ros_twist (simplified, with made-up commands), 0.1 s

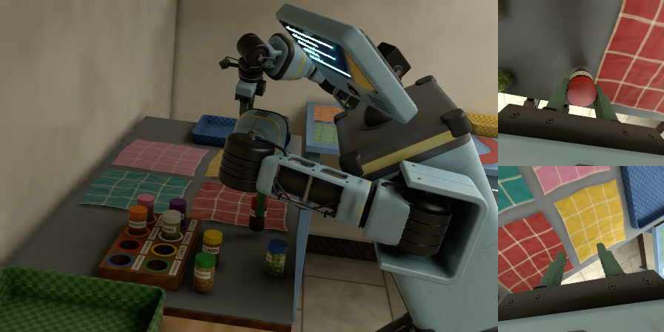R 449 -461 230, 2 -35 -94, -18 -92 34, 54. L 366 -143 81, 2 1 -100, -1 -100 -1, 41. Base. Camera 328 1273 720, 5 -93 -35, -99 -9 11

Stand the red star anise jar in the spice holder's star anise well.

right_twist: {linear: {x: 0.000, y: 0.000, z: 0.000}, angular: {x: 0.00, y: 0.00, z: 0.00}}
right_gripper: {position: 0.054}
left_twist: {linear: {x: 0.000, y: 0.000, z: 0.190}, angular: {x: 0.00, y: 0.00, z: 0.00}}
left_gripper: {position: 0.037}
cmd_vel: {linear: {x: 0.000, y: 0.000}, angular: {z: 0.00}}
